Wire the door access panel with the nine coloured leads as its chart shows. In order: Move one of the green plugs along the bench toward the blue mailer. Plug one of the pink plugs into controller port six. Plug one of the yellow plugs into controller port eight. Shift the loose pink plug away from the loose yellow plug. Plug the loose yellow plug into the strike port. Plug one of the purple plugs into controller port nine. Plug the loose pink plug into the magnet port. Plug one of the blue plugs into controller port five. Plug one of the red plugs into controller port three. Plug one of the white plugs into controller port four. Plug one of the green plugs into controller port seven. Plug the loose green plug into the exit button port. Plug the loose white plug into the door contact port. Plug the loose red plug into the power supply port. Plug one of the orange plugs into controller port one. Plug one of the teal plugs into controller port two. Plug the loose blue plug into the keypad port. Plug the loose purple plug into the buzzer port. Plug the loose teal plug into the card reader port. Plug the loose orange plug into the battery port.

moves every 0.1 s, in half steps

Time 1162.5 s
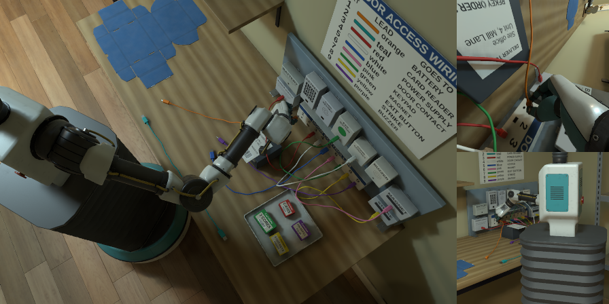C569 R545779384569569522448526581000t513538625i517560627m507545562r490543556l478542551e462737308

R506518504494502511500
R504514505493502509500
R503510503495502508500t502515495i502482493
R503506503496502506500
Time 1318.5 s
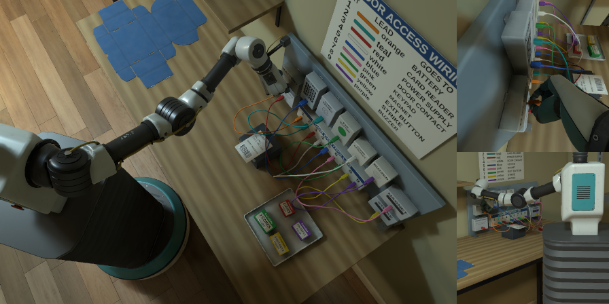C569 R538761411538582543534530411000t509545620i515564626m506545563r490543556l478542550e449727364

R501500504502480499500t513525487i510454476
R503500501502480499500t512524487
R503500501502484499500
Rt511525487
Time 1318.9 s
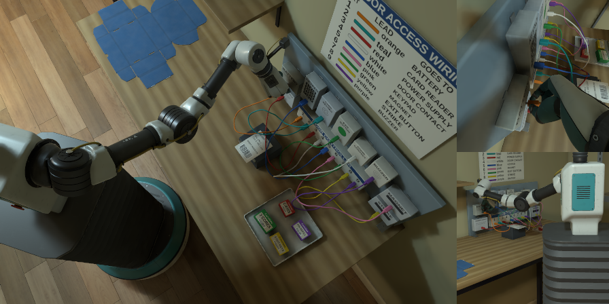C569 R538761410533582547544531416000t511543621i515563626m506545563r490543556l478542550e450732359

Ri510456477
R502500506500498500500i509457478
hold
hold
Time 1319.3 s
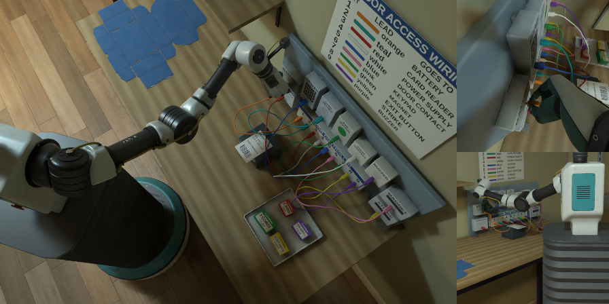C569 R538761410533582547544531416000t511543621i515563626m506545563r490543556l478542550e450732359

R501500504502492499500
R501500502502484499500t511523489i508462482
R502500499502482499500t510521491i507464484
R502498499500484500500t509520491i506466485
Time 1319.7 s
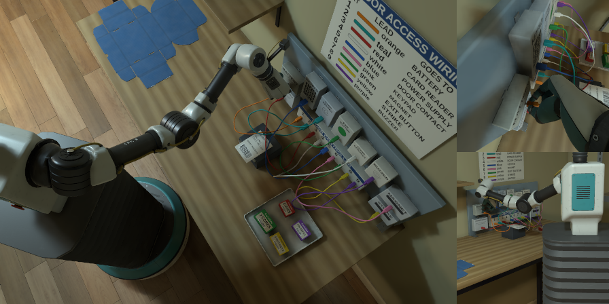C569 R538761409529582550551531420000t512540623i515560626m506545563r490543556l478542550e451734356

Rt509520491i506469486
Ri505471487
R500498506501498497500t508520492i505472488
Ri505473488
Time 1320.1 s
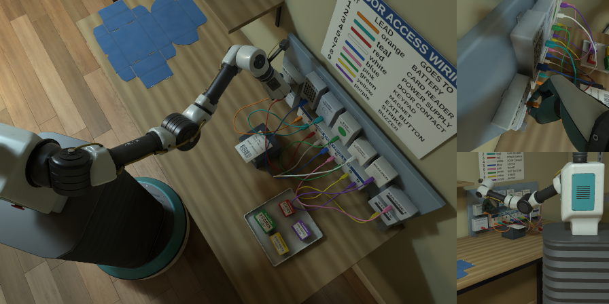C569 R538761409528582550553531421000t513539623i515560626m506545563r490543556l478542550e451735355

R500498504t507519492
hold
Ri505474489
hold
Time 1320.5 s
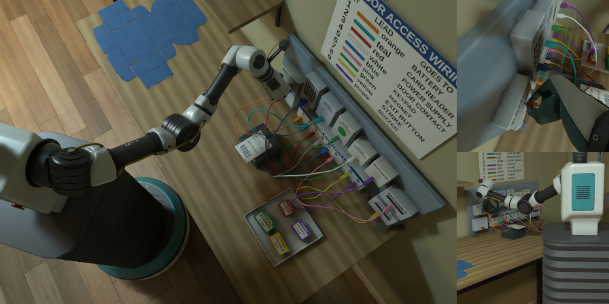C569 R538761409528582551553531421000t513538623i515560626m506545563r490543556l478542550e451736354

Ri505475490
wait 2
R498500505500500500500t506515495i504479493
R497500503500502500500t505512496i503483494
R497500503500504500500t505509497i502485495
R497498503t504508498i501487496
